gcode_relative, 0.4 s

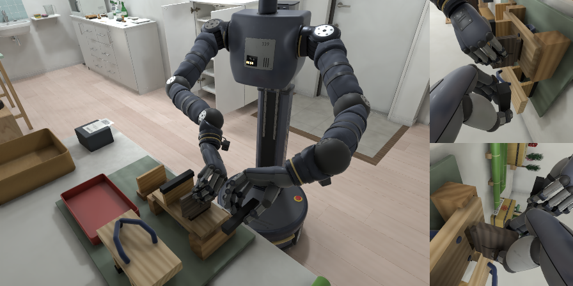R 728 94 147, 78 -23 -58, 29 96 0, 6, tips 16 37 124, 22 58 125, 4 58 125, -13 58 121, -27 56 109. L 762 236 190, 76 -23 -60, 28 96 0, 16, tips 15 -31 125, 21 -62 125, 4 -62 125, -12 -74 122, -28 -75 109. Base. Camera 1143 417 661, -70 -44 -55, -50 86 -5

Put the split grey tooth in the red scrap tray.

T1 G91 G1 X-0.3 Y-1.6 Z32.8 A0.0 B0.0 C0.0 S0.0
T2 G91 G1 X0.0 Y0.0 Z0.0 A0.0 B0.0 C0.0 S0.7
